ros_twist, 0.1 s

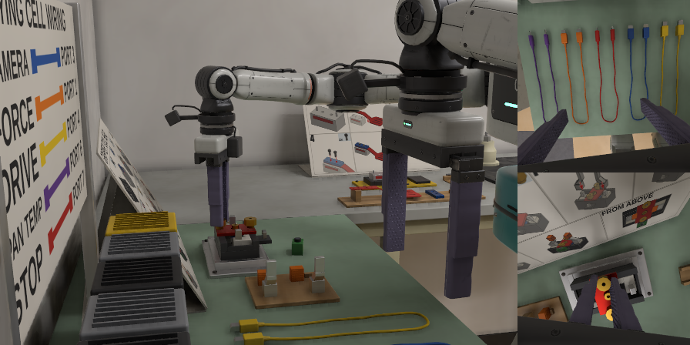R 592 -277 85, 0 -1 -100, -32 -95 0, 22. L 374 240 181, 0 0 -100, 17 -99 0, 128. Base. Camera 596 852 420, -7 -97 -21, -100 8 -2

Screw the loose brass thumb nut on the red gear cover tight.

right_twist: {linear: {x: 0.000, y: 0.000, z: 0.000}, angular: {x: -0.02, y: -0.01, z: -2.24}}
right_gripper: {position: 0.013}
left_twist: {linear: {x: 0.000, y: 0.000, z: 0.000}, angular: {x: 0.00, y: 0.00, z: 0.00}}
left_gripper: {position: 0.128}
cmd_vel: {linear: {x: 0.000, y: 0.000}, angular: {z: 0.00}}
